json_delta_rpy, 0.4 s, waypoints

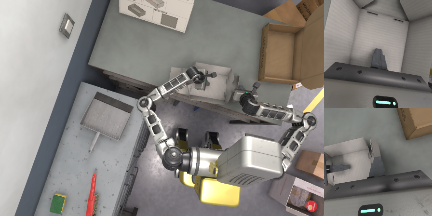R 442 -120 119, 59 -4 -80, -5 -100 2, 0. L 464 43 18, -2 -55 -84, -100 6 -2, 0. Base. Camera 197 297 1256, 7 0 -100, 11 -99 1

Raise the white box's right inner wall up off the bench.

{"right": {"position": {"x": -37.0, "y": 41.4, "z": -11.8}, "rotation": {"roll": 0.1, "pitch": 0.1, "yaw": 15.5}}, "left": {"position": {"x": -1.0, "y": 0.7, "z": -17.9}, "rotation": {"roll": 1.1, "pitch": 0.7, "yaw": 0.0}}}
